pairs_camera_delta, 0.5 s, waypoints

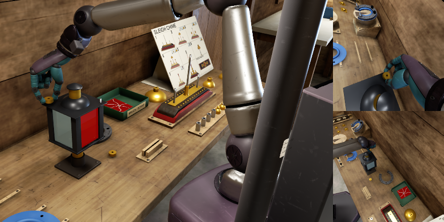R -321 -37 947, -8 89 46, -98 2 -20, 6, tips 5 31 124, 24 59 125, 7 45 70, -10 42 61, -21 40 56. Camera 665, 8 -88 -46

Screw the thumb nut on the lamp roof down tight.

position x=+0 y=+0 z=+0 grip=-6 thumb thumb_x=+11 thumb_y=-1 thumb_z=+0 index index_x=-9 index_y=+3 index_z=+0 middle middle_x=+0 middle_y=+0 middle_z=-1 ring ring_x=+0 ring_y=+0 ring_z=+0 little little_x=+0 little_y=+0 little_z=+0
